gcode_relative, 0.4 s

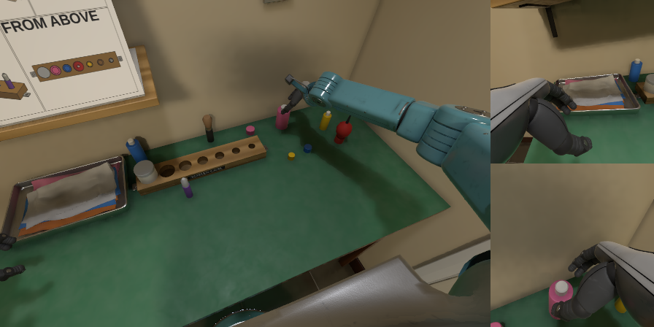R 677 -381 867, 39 35 -85, 67 -74 0, 60, tips 15 9 125, 21 84 125, 4 85 126. L 408 354 907, 21 -45 -87, -91 -42 0, 54, tips 15 -12 124, 21 -81 126, 4 -82 125. Base. Head -20 53. Camera 134 -26 1365, 57 -21 -80, -34 -94 0

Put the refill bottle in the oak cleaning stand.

T1 G91 G1 X5.3 Y4.2 Z-12.5 A0.0 B0.0 C0.0 S55.2
T1 M100 (thumb) 0.4 3.9 0.0
T1 M100 (index) 0.0 -2.5 0.0
T1 M100 (middle) 0.1 -3.0 0.1
T2 G91 G1 X0.0 Y0.0 Z0.0 A0.0 B0.0 C0.0 S54.2
